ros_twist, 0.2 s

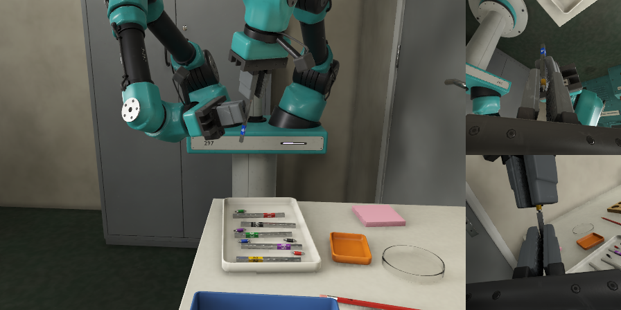R 687 -68 195, 49 84 22, 87 -45 -20, 6. L 710 -45 243, -30 -16 -94, 54 -84 -2, 12. Camera 1480 -79 347, -96 0 -29, 0 100 0

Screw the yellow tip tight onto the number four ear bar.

right_twist: {linear: {x: 0.000, y: 0.000, z: 0.000}, angular: {x: 0.00, y: 0.00, z: 0.00}}
right_gripper: {position: 0.000}
left_twist: {linear: {x: 0.000, y: 0.001, z: 0.004}, angular: {x: 0.60, y: 0.33, z: 1.88}}
left_gripper: {position: 0.012}
